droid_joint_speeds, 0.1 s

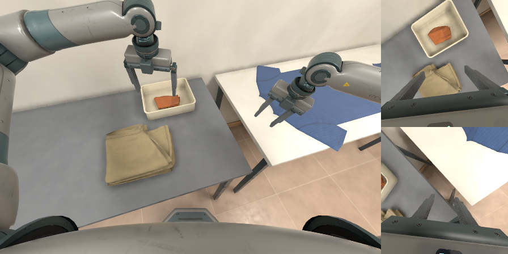R joints 80 66 -84 122 -96 77 -88, 521 -316 978, 12 17 -98, -57 -79 -21, 64. L joints 95 32 -85 112 87 -97 74, 579 131 1083, 14 6 -99, -8 -99 -7, 128. Torso joints 757. Base. Head 0 54. Camera 128 -1 1472, 58 0 -82, 0 -100 0

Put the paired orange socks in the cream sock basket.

done
